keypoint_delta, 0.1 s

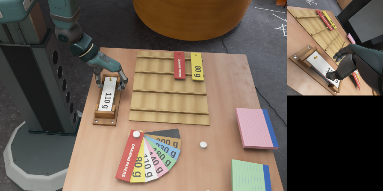R -111 686 631, -3 99 -15, 100 3 -5, 53, tips 15 13 125, 21 81 126, 4 80 125. Base. Camera 1583, 1 76 65, 100 -1 0

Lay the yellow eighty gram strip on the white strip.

R544487517498501510507500510t500499500i500501500m500500500 B500500500
